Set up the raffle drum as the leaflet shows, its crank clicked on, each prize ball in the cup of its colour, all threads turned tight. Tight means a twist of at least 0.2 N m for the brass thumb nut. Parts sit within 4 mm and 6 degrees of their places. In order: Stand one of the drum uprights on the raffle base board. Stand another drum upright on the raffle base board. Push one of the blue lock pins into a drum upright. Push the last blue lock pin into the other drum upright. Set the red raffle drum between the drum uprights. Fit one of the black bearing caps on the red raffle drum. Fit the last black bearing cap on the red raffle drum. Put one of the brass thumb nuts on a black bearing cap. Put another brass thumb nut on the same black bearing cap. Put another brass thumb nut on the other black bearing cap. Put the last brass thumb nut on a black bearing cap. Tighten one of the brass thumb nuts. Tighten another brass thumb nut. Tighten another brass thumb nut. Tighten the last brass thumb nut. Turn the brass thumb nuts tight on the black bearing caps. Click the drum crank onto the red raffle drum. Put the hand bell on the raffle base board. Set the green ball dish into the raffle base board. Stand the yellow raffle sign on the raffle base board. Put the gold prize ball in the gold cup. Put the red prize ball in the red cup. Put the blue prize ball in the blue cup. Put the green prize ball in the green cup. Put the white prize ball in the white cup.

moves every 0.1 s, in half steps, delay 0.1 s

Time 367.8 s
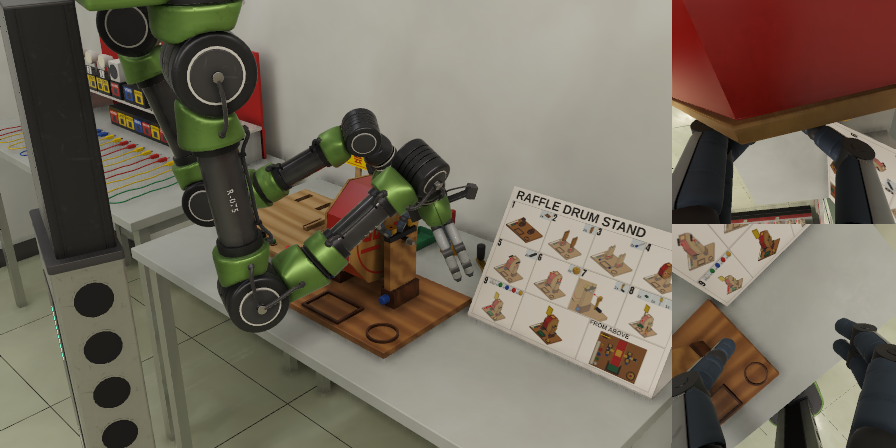C524 R549657566536593504511499401101t500440645i512558647m488558647e460647520 L524665617500600500589500546020t500519645i512481646m488483646e429644614

L543400521496480504500i500494500
L555394544494468504500
L555400571496462506500
L543416599496458506500
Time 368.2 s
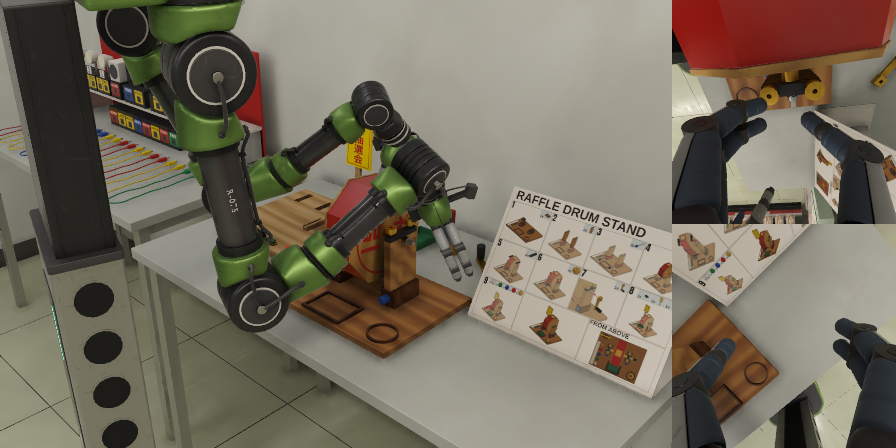C524 R549657566536593504511499401101t500440645i512558647m488558647e460647520 L529650620499600498584502554035t500526645i512475646m488475646e442639615

L526434619498456506500
L505460632500456506500
L489482637500456506500
L475506638500458506500
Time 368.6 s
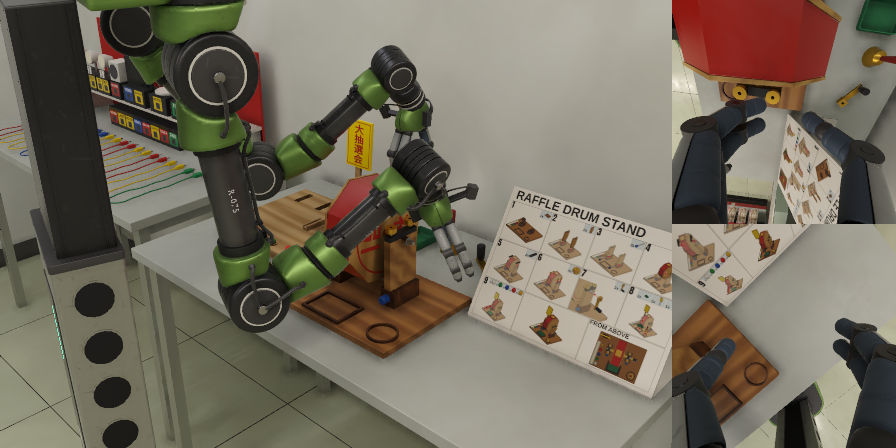C524 R549657566536593504511499401101t500440645i512558647m488558647e460647520 L535639638496600496568506573036t500527645i512474646m488474646e455631621

L467526634500458506500
L460546629500460506500
L456558623502462506500
L452568617502462506500
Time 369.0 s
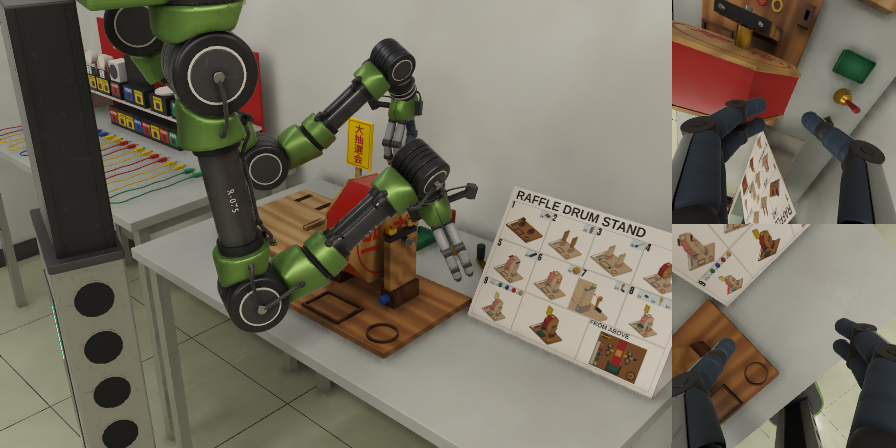C524 R549657566536593504511499401101t500440645i512558647m488558647e460647520 L531642660493600494549509587036t500527645i512474646m488474646e455630630

L447574612502462506500
L447580606502462504500
L445584602502462502500
L446588600502464502500
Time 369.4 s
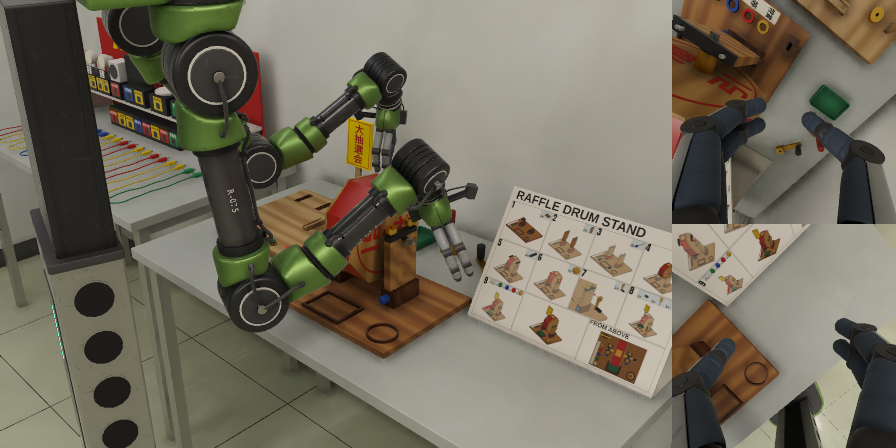C524 R549657566536593504511499401101t500440645i512558647m488558647e460647520 L523654679491599493528510595036t500527645i512474646m488474646e450632636

L446590598504464500500
L446590598506466500500
L446592596506466498500
L446590596508466497500
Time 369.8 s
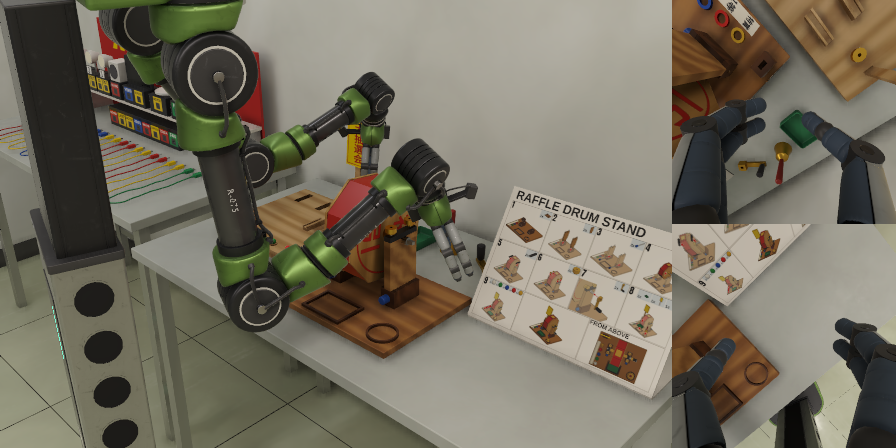C524 R549657566536593504511499401101t500440645i512558647m488558647e460647520 L514669696492599492508508599036t500527645i512474646m488474646e444634640

L448590596508468495500
L452586595510470495500
L458580591510474493500
L463570581510478493500
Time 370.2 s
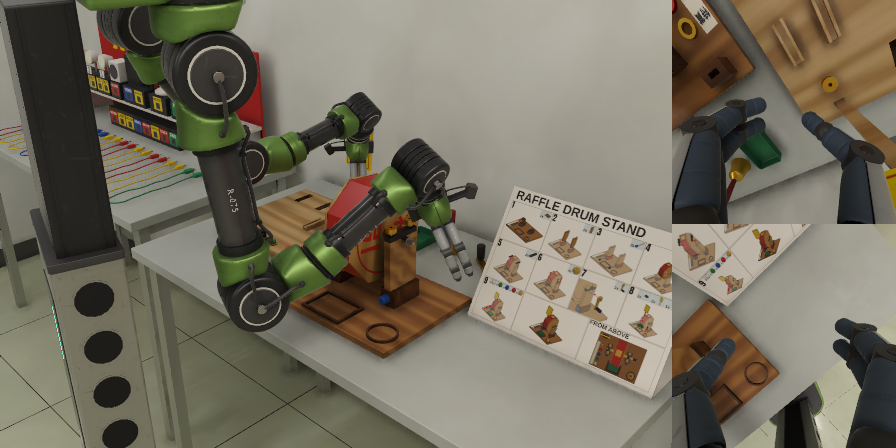C524 R549657566536593504511499401101t500440645i512558647m488558647e460647520 L506684712495600495489505599036t500527645i512474646m488474646e441634645

L470560568508482493500
L479546553506486496500
L485532541506490496500
L492518525
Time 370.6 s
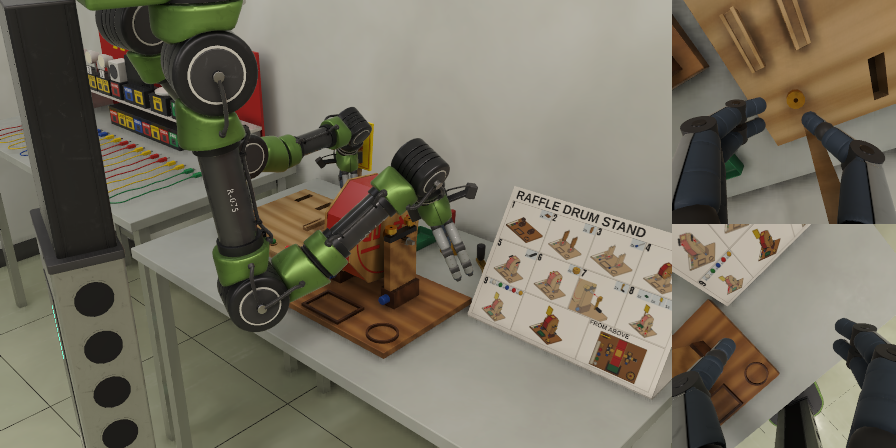C524 R549657566536593504511499401101t500440645i512558647m488558647e460647520 L500695724499600498478502597036t500527645i512474646m488474646e441632650

hold
hold
L498498498
hold
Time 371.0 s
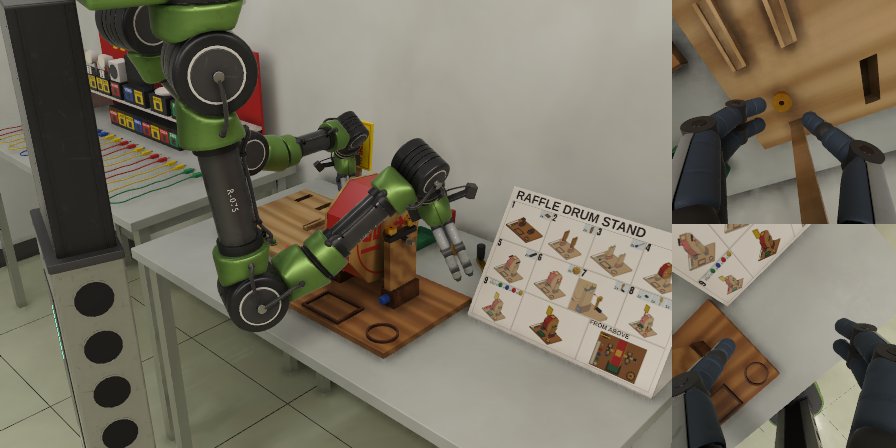C524 R549657566536593504511499401101t500440645i512558647m488558647e460647520 L500698728500600500475500597036t500527645i512474646m488474646e441632652

hold
hold
hold
L500498496
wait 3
L498514498500494500500
